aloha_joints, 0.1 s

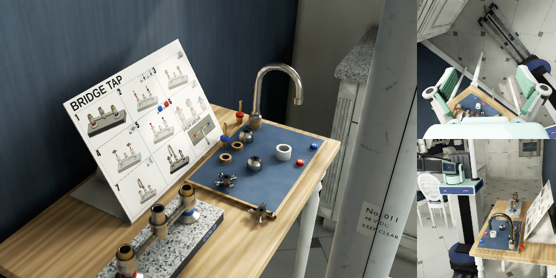R joints -2 105 190 244 0 -101 -135, 929 27 330, 6 0 -100, -68 -73 -4, 96. Torso joints 692. Camera -357 144 724, 72 42 -55, 51 -86 0
[-0.031, 1.825, 0.190, 0.244, 0.000, -1.763, -2.361, 1.00, 0.692]

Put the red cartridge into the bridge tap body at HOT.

[-0.082, 1.843, 0.190, 0.243, -0.004, -1.781, -2.311, 1.00, 0.692]
